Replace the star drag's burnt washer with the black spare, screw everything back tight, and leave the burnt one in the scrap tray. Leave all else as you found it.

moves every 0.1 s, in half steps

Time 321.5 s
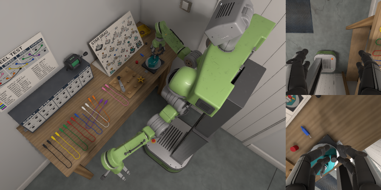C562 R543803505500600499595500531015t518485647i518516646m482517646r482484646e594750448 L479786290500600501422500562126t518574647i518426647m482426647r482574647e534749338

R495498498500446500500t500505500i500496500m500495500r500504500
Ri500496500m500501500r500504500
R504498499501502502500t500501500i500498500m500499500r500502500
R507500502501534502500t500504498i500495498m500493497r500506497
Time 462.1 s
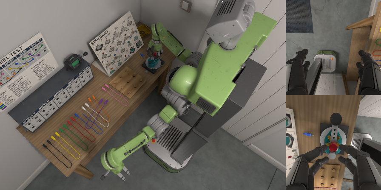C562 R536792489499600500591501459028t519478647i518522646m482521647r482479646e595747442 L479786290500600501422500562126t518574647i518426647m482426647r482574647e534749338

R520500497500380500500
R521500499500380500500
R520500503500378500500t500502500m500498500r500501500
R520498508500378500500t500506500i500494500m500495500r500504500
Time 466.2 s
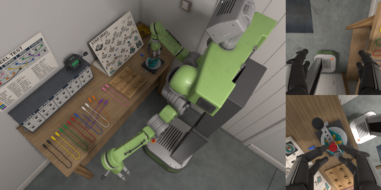C562 R535792490500600500554500416028t518478646i518522647m482522647r482478646e593749444 L479786290500600501422500562126t518574647i518426647m482426647r482574647e534749338

R517500487500380500500
R519498493500380500500
R519498495501378502500
R521500499501378502500
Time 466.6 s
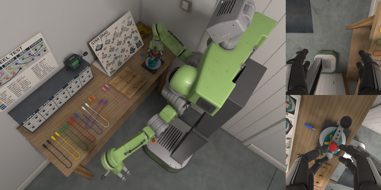C562 R538792489500600500599500488028t518478646i518522647m482522647r482478646e596746441 L479786290500600501422500562126t518574647i518426647m482426647r482574647e534749338

R522500502500378500500i500499500m500499500r500501500
R520500508502380499500t500504500i500495500m500495500r500505500
R519500510503380501500
R514500508500410500500t500504500i500495500m500495500r500505500
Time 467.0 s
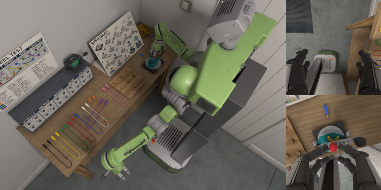C562 R541792490499600500572500569022t518481646i518519647m482518647r482481646e599742440 L479786290500600501422500562126t518574647i518426647m482426647r482574647e534749338

R508498505500452500500t500504500i500495500m500495500r500505500
R503498501500486500500t500501500i500497500m500498500r500502500
R500500500500506500500t500506497i500490496m500491496r500509496
R496500495500544500500t500513494i500481491m500483492r500517492
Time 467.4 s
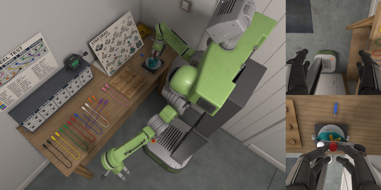C562 R542792490500600500558500581018t518483646i518517647m482514646r482486646e599741440 L479786290500600501422500562126t518574647i518426647m482426647r482574647e534749338

R492498490500588500500t500517492i500475488m500479489r500521489
R488498490500614500500t500516494i500477489m500485493r500515493
R485498493500620500500t500516494i500476489m500487494r500513494
R484498497500622500500
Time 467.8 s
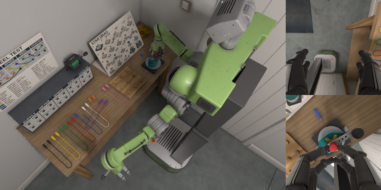C562 R540793489500600500595500532016t518484646i518516646m482505642r482494642e598744441 L479786290500600501422500562126t518574647i518426647m482426647r482574647e534749338

R484498502501622502500
R485498506501622502500
R486498509498622501500
R490498512498622501500
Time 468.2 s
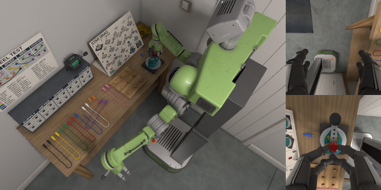C562 R536792489500600500578500438016t518484646i518516646m482505642r482494642e594749443 L479786290500600501422500562126t518574647i518426647m482426647r482574647e534749338

R491498516500622500500
R495498517500622500500
R500498517500620500500
R504498518500620500500
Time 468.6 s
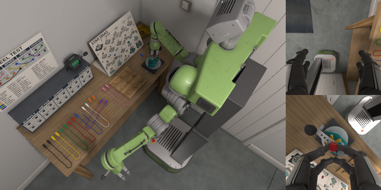C562 R534792493499600500501500400016t518484646i518516646m482505642r482494642e591752446 L479786290500600501422500562126t518574647i518426647m482426647r482574647e534749338

R506498517498620501500t501515493i500478490m500488494r500512494e492508514
R507498512498590501500t500507498i500490497m500495498r500505498
R507498506500548500500t500499500i500500501m500501500r500499500
Ri500501500
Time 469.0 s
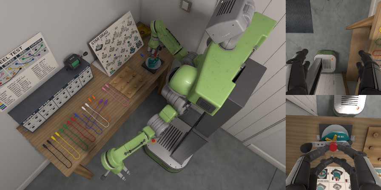C562 R535792496499600500441499419017t518483647i518517647m482506643r482493643e590754448 L479786290500600501422500562126t518574647i518426647m482426647r482574647e534749338

R502500499500494500500t500498500i500501500m500502500r500499500
R500500494500456500500t500498500i500502499m500502500r500498500
R497500486500412500500t500496500i500503499m500503500r500496500
R497500482500386500500i500504499m500509502r500491502
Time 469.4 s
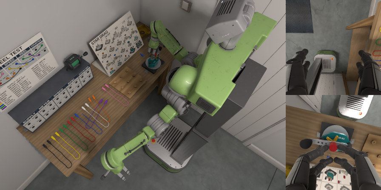C562 R534792494499600500468500405023t518480647i518519646m482508643r482491643e591753447 L479786290500600501422500562126t518574647i518426647m482426647r482574647e534749338

R502498482500378500500t500498500i500503500m500511503r500489503
R506498483500378500500m500510503r500491503
R508498482501378502500m500507502r500494502
R513500484501378502500r500496501
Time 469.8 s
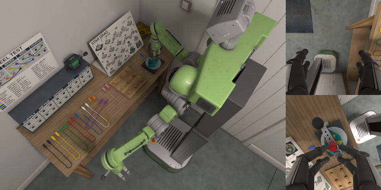C562 R535792490500600499553500415028t518478647i518522646m482519646r482481646e593749444 L479786290500600501422500562126t518574647i518426647m482426647r482574647e534749338

R517500487501378502500
R518500491502380499500
R519498495502380499500m500501500
R521498499500378500500
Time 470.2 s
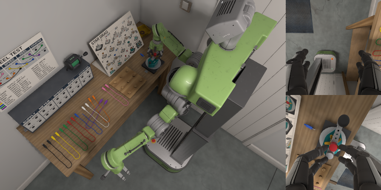C562 R538792489500600500599500488028t518478647i518522646m482521646r482477647e597746441 L479786290500600501422500562126t518574647i518426647m482426647r482574647e534749338

R522500502500378500500t500501500i500499500m500499500r500501500
R520500508500378500500t500505500i500495500m500496500r500506500
R519500510500380500500r500504500
R514500508501410502500t500505500m500496500r500505500
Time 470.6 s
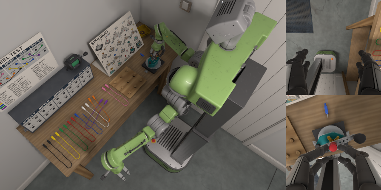C562 R541792490500600500572500569021t518482647i518519646m482519646r482481646e599741440 L479786290500600501422500562126t518574647i518426647m482426647r482574647e534749338

R507500506501452502500t500505500i500495500m500496500r500505500
R503500501500486500500t501500500i500499500m500496500
R502498499500506500500t500502499i500497499m500498499r500502499
R499498496500540500500t500509496i500488495m500490496r500510496
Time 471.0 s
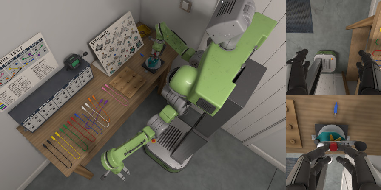C562 R542792490499600500558501582019t518483647i518518647m482515646r482485646e599741440 L479786290500600501422500562126t518574647i518426647m482426647r482574647e534749338

R493498492500580500500t500516494i500479491m500482492r500518492e496504501
R488498492500602500500t500518492i500475489m500480490r500520490
R487498494500608500500i500476489m500486493r500514493
R486496497500610500500t500518492i500475489m500487494r500513494
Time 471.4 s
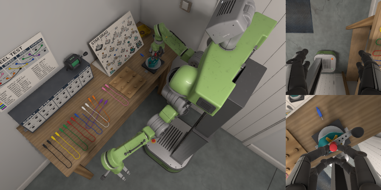C562 R540792489500600500596500529016t518484646i518516646m482506642r482495642e598743440 L479786290500600501422500562126t518574647i518426647m482426647r482574647e534749338

R485496499500610500500
R486498503500608500500
R488498507500608500500
R490498508500610500500
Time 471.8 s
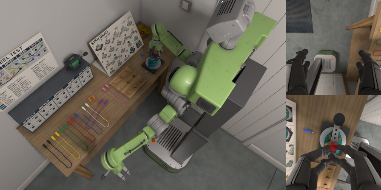C562 R536792489500600500588500452015t517485646i518516646m482506643r482495643e595746442 L479786290500600501422500562126t518574647i518426647m482426647r482574647e534749338

R491498510500610500500
R494498513500610500500
R497498516500608500500
R503498514500578500500
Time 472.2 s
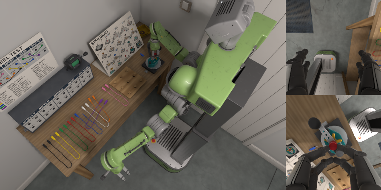C562 R533792491500600499528500404014t516485646i518515646m482506643r482495643e592750445 L479786290500600501421500562126t518574647i518426647m482426647r482574647e534749338

R509498507500536500500
L506496500498500501500
Rt502517493i499478490 L506496500
hold
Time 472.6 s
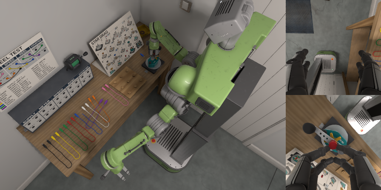C562 R533792492499600499513499401013t516485646i518514646m482506643r482495643e591750446 L479786290500600500421500562126t518574647i518426647m482426647r482574647e534749338

Rt502515494i499481491m500489495r500511495
Rt501507497i499491497m500495498r500505498
Rt500500499i500500501m500501500r500499500
Rt500499500i500501500
Rt500499500i500501500m500501500r500499500
